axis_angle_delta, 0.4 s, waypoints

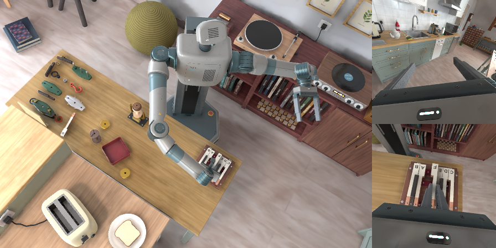R 600 94 70, -48 32 -82, 54 84 1, 11. L 450 535 450, 94 12 -32, 23 -91 35, 128. Base. Camera 1186 -225 1945, -41 8 -91, 0 100 8

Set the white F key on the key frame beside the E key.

right position: 0.0 0.0 -0.9; rotation: -0.87 0.45 -0.21 0.9; gripper: 0.0
left position: 0.0 0.0 0.0; rotation: 0.77 -0.64 -0.04 0.1
base: 0.0 -0.1 0.0
